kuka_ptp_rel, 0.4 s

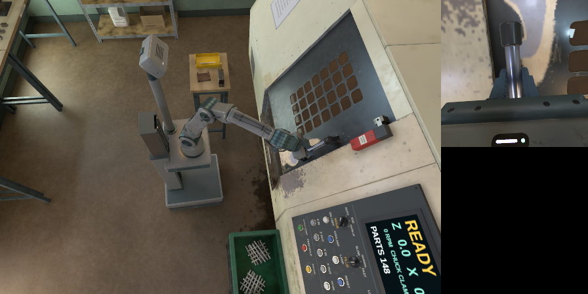R joints 26 16 -17 66 38 63 -46, 601 -299 497, 74 -2 -67, 4 100 1, 22. Torso joints 512. Base. Camera 125 -705 1545, 7 41 -91, 99 -13 1

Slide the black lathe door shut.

PTP_REL {A1 -2.40, A2 -2.46, A3 0.31, A4 3.22, A5 -1.80, A6 -2.19, A7 1.44}
GRIP(49.6)
SET_base({forward 0.3, left 0.0, turn_left -0.43})
